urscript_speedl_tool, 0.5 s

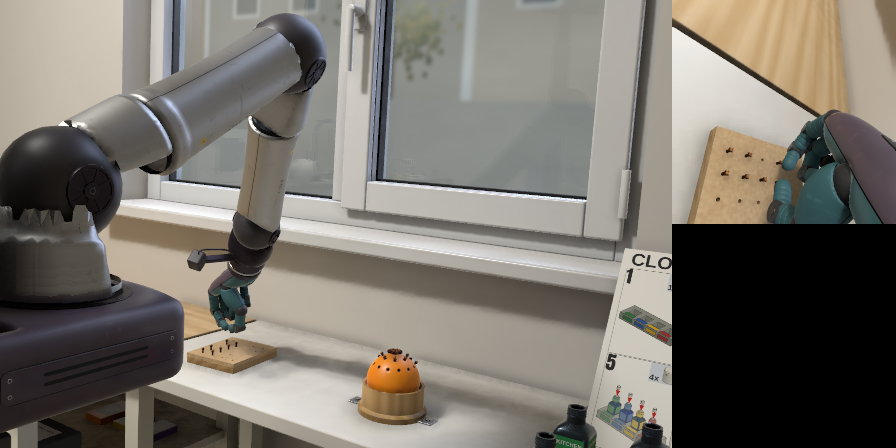R -171 362 1274, 15 98 8, -61 3 79, 2, tips 17 34 106, 18 60 108, 6 43 74, -10 40 66, -22 39 59. Base. Camera 410, 1 12 99, 100 -5 0

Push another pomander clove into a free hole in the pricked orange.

speedl(in_tool([0.003, 0.000, 0.013, 0.00, 0.00, 0.00]), a=5)
rq_move(250)
set_thumb([0.000, 0.000, 0.000])
set_index([0.000, 0.000, 0.000])
set_middle([0.000, 0.000, 0.000])
set_ring([0.000, 0.000, 0.000])
set_little([0.000, 0.000, 0.000])
set_base([0.000, 0.000, 0.000])
